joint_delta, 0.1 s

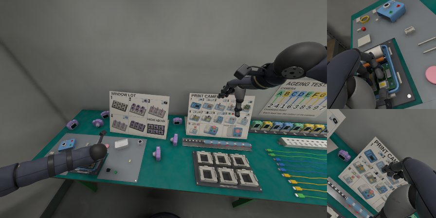R joints -4 119 20 126 95 -58 50, 450 -307 388, 0 0 -100, 100 0 0, 96, tips 15 -12 123, 21 106 124, 4 106 125, -13 107 122, -28 104 102. L joints 59 55 -94 110 33 -96 153, 465 348 24, 21 -1 -98, -8 -100 -1, 9, tips 17 -29 107, 21 -62 108, 6 -45 65, -10 -42 57, -22 -41 52. Torso joints 740. Base. Camera 134 -9 657, 76 -8 -65, -11 -99 0

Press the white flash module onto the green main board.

R500500500501500500501500 L518492508482555486455498t500498499i498499500m500500506r500501504l501501504 B500500500
